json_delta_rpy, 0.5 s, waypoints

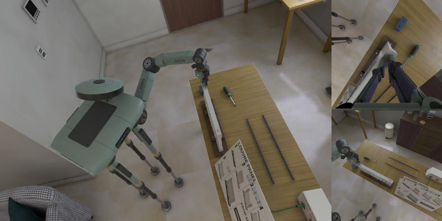R 602 -347 1067, 0 0 -100, 95 -31 0, 7. Base. Camera -238 -848 2170, 40 47 -79, 47 -84 -26

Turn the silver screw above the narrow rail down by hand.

{"arm": {"position": {"x": -5.1, "y": 5.9, "z": -0.1}, "rotation": {"roll": 0.0, "pitch": -0.1, "yaw": -67.1}, "grip": 0.00}, "base": {"forward": 0.0, "left": -0.1, "turn_left": 0.0}}
